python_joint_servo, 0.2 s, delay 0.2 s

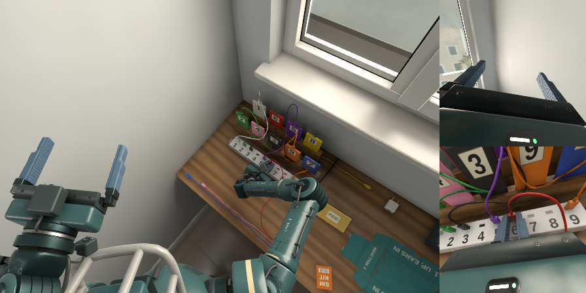R joints 74 41 -123 94 18 -85 -44, 512 -360 53, 56 -64 -52, -75 -66 0, 15. L joints 148 17 -63 98 -110 100 -122, 323 -1 802, 97 -20 -11, 22 95 21, 110. Torso joints 489. Base. Camera 120 -249 1142, 43 8 -90, -13 -98 -15
right.servo_j([1.293, 0.709, -2.153, 1.644, 0.318, -1.482, -0.762])
right.gripper.move(0.015)
left.servo_j([2.576, 0.295, -1.099, 1.706, -1.916, 1.739, -2.126])
left.gripper.move(0.110)
torso.move(0.489)
base.move(0.000, 0.000, 0.000)

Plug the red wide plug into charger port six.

right.servo_j([1.292, 0.709, -2.154, 1.646, 0.309, -1.487, -0.759])
right.gripper.move(0.030)
left.servo_j([2.575, 0.294, -1.100, 1.709, -1.917, 1.739, -2.124])
